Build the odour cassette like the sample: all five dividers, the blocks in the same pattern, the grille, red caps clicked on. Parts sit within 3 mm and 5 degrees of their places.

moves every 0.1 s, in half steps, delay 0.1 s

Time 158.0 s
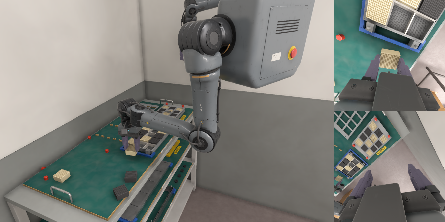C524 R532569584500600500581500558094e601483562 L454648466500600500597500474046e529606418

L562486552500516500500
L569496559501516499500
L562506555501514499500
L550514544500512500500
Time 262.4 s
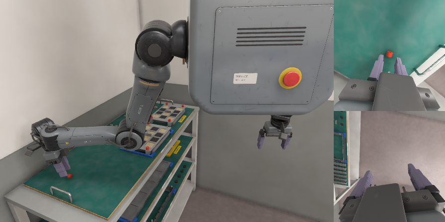C524 R611643453501598520600500493094e679541442 L387656434519598502509500400031e464600417

L500496500502500469500
L499496501501500477500
L500498500501500486500
hold
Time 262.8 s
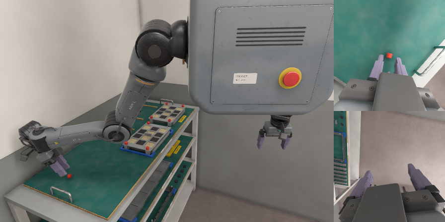C524 R611643453501598520600500493094e679541442 L387655434539592504509500400031e452594420

hold
hold
hold
L500500500500502503497
L500502500499504508500
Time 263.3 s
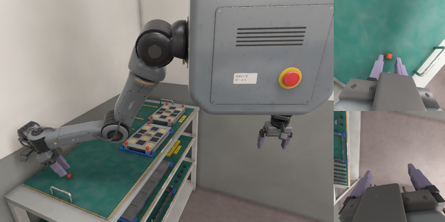C524 R611643453502598520600500493094e679541442 L387655434540592504509500400031e451594420

L500504500499508517500
L500506500499510523500
L503510500500510521500
L504514502499508517500
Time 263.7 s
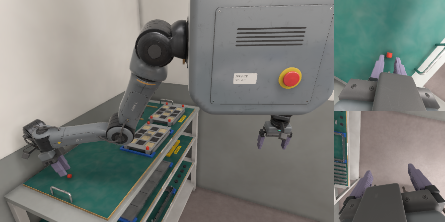C524 R611643453502598520600500493094e679541442 L387655434529596501504500400028e456597419

L504520502499504511500
L504524499
L504518499501502501500
L503512500
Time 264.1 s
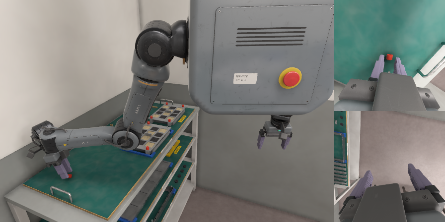C524 R611643453502598520600500493094e679541442 L388660434521598500500500400028e461599416

L500506500500500500500
hold
hold
L500500500500500500483
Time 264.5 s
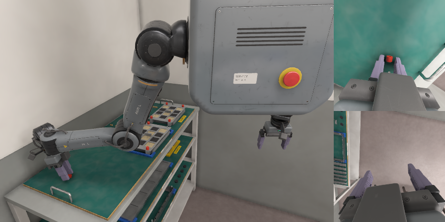C524 R611643453502598520600500493094e679541442 L388661434521598500499500400028e461599415

hold
hold
hold
hold
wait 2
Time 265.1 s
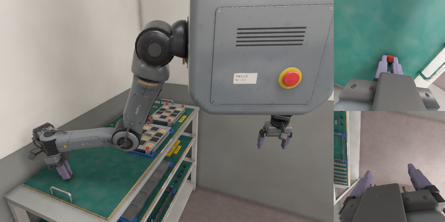C524 R611643453502598520600500493094e679541442 L388661434521598500499500400015e461599415

hold
L500494500500500500495
L500490500500498503500
L500488503498496507500
L501488501496494514500
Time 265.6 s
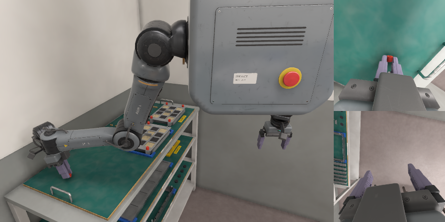C524 R611643453502598520600500493094e679541442 L388659434518598500501499400015e462600415

L499492499493490522500
L499498499491488529500
L500500500491486532500
L499500501492486534500
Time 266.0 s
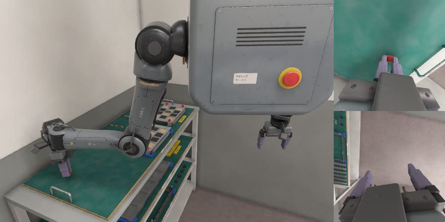C524 R611643453502598520600500493094e679541442 L388658434501600495509495401015e468603409

L499500501494488532500
L497498500494486532500
L500498500491486532500
L500498500491486532500
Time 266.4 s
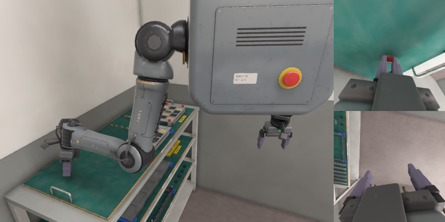C524 R611643453502598520600500493094e679541442 L387658434477596487521492403015e471603390

L499496501494486532500
L500496500494488532500
L501496499492488531500
L501498499492486531500
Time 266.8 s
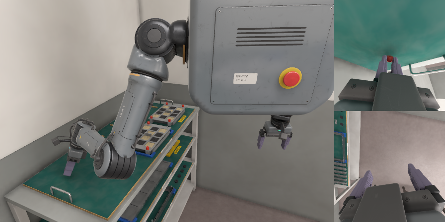C524 R611643453501598520600500493094e679541442 L387657434455587478533493406015e459595371

L501496501491486532500
L503496500491486532500
L504498499491486529500
L503502497491488526500
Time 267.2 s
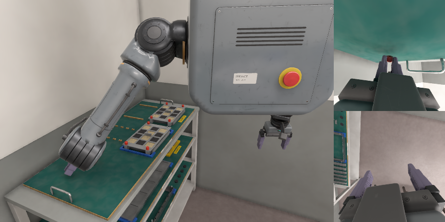C524 R611643453501598520600500493094e679541442 L388656434438572467544497410015e440582369

L501508499494492521500
L500514500498494513500
L501514499
L501510501
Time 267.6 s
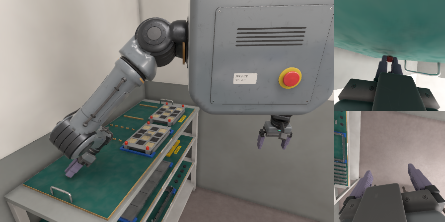C524 R611643453502598520600500493094e679541442 L388659434432562461550500413015e432578377

L500506500500500500500
hold
hold
L500500500500500500513
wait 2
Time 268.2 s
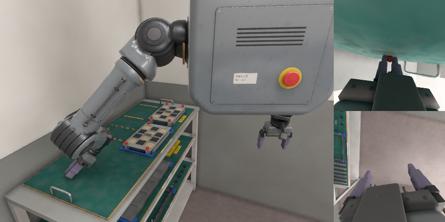C524 R611643453502598520600500493094e679541442 L388659434431561461550500413015e432579378

hold
hold
hold
L500500500500500500504
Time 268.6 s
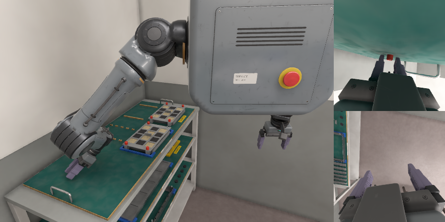C524 R611643453502598520600500493094e679541442 L388659434431561461550500413028e432579378

L500494500
L500486500500500497500
L500482500506496492500
L501482499512494487500
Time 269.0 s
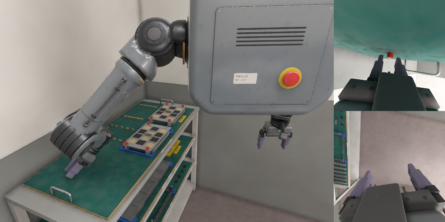C524 R611643453502598520600500493094e679541442 L388657434433563461550500413032e432579377

L501490499515492481500
L500498500520488477500
L499502501523486474500
L500502500523488474500
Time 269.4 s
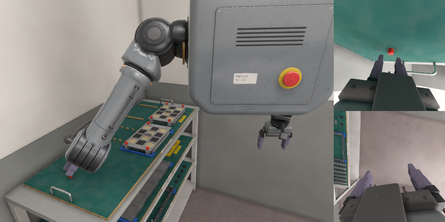C524 R611643453502598520600500493094e679541442 L388656434449580467558503419032e448588370

L501502499523488474500
L500502500520488474500
L501502501520488474500
L501500501523486474500
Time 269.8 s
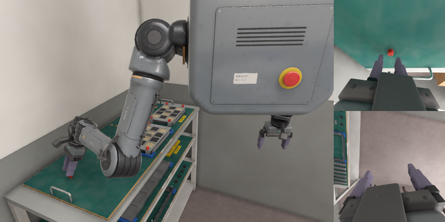C524 R611643453502598520600500493094e679541442 L388656434467591476565504424032e462598376

L500500500523486474500
L500500500521488476500
L499498501521488476500
L500498503518488476500
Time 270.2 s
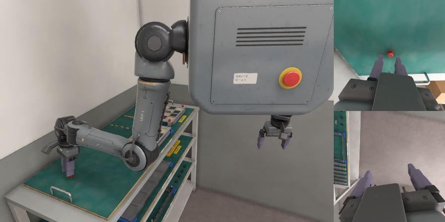C524 R611643453502598520600500493094e679541442 L389656434490599493574502432032e475605399

L501498501514492482500
L500498500508494491500
hold
hold
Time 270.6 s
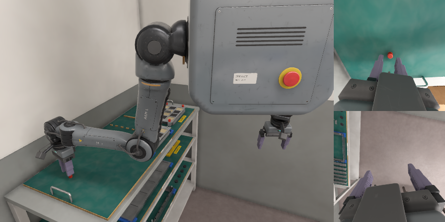C524 R611643453502598520600500493094e679541442 L389656434500600500577500436032e475604407

L500500500500500500500
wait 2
L501506501
L503512503
L504520502
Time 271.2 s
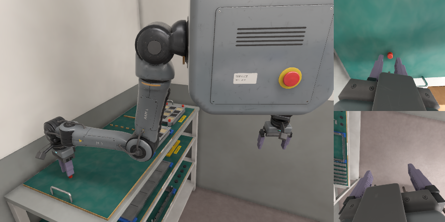C524 R611643453502598520600500493094e679541442 L389656434500600500577500436032e475604407

L504524502
L504520502
L501514501
hold
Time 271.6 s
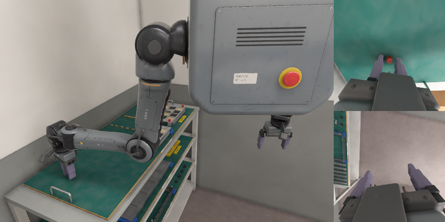C524 R611643453502598520600500493094e679541442 L390661435500600500577500436032e475605406

hold
L500500500501500499468
hold
L500500500500500500500
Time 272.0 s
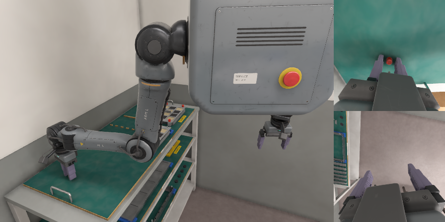C524 R611643453502598520600500493094e679541442 L390662435500600500577500436032e475605406

hold
hold
hold
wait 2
L500486500
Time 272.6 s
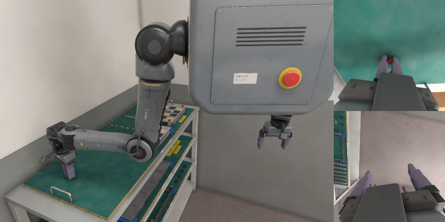C524 R611643453502598520600500493094e679541442 L390662435500600500577500436015e475605406

L500470500
L505452506
L515442514
L535452530
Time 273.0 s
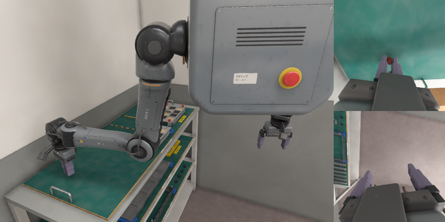C524 R611643453502598520600500493094e679541442 L391654436500600500577500436015e477605408

L555472547e533504495
L573490561
L579498569
L582500572
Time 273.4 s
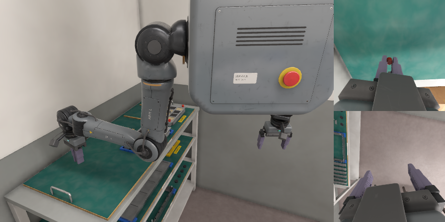C524 R611643453502598520600500493094e679541442 L401648445500600500577500436015e483605407

L582500572
L582500572
L581500570
L581500570
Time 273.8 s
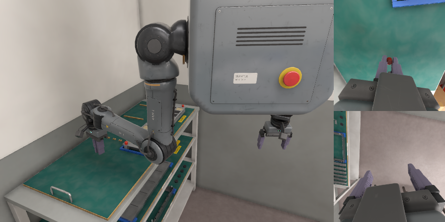C524 R611643453502598520600500493094e679541442 L422648463500600500577500436015e490606404

L582500572
L582500572
L582500572
L582500572
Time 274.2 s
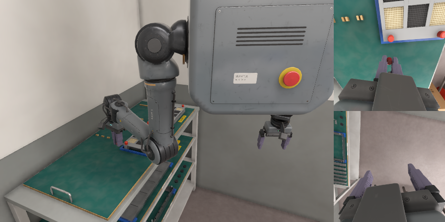C524 R611643453502598520600500493094e679541442 L438648476500600500577500436015e490606404

L581500573
L581500573
L582500572
L581500570
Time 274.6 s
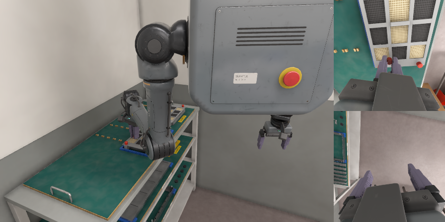C524 R611643453502598520600500493094e679541442 L456648492500600500577500436015e488606409

L582500572
L582500572
L582498572
L582498572
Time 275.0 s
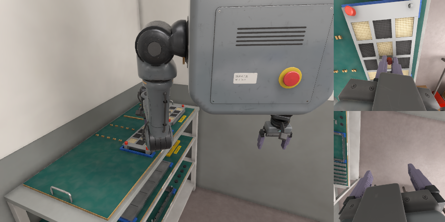C524 R611643453502598520600500493094e679541442 L477648510500600500577500436015e488603423

L579500569
L569504559
L554510546
L532512527
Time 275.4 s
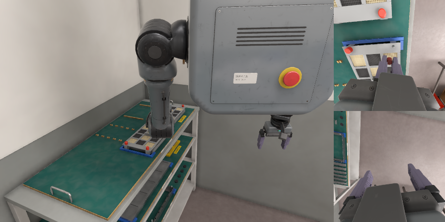C524 R611643453502598520600500493094e679541442 L493649524500600500577500436015e492599435

L513510512
hold
L500502500
hold
